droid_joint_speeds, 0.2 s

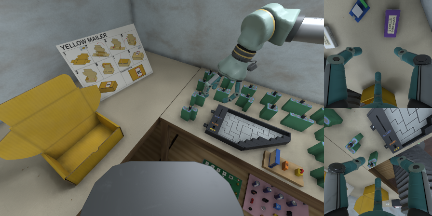R joints 116 46 -111 102 -92 90 35, 489 -206 171, 0 20 -98, -98 18 3, 67, tips 0 -42 146, 36 21 147, -36 21 146. L joints 108 105 -93 84 -142 132 -25, 227 695 116, 1 -4 -100, 71 70 -2, 84, tips 0 50 147, 43 -25 147, -43 -25 147. Torso joints 284. Base. Head 0 48. Camera 102 2 517, 67 0 -75, 0 -100 0

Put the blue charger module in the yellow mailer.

[0.00, 0.00, 0.00, -0.01, 0.00, 0.01, -0.01, 0.52, 0.000, 0.000, 0.000, 0.000, 0.000, 0.000, 0.000, 0.000, 0.000, -0.34, 0.06, 0.23, -0.85, 0.04, -0.35, -0.28, 0.41, 0.000, 0.000, 0.000, 0.000, 0.000, 0.000, 0.000, 0.000, 0.000, -0.003, 0.000, 0.000, 0.00, 0.00, 0.00]
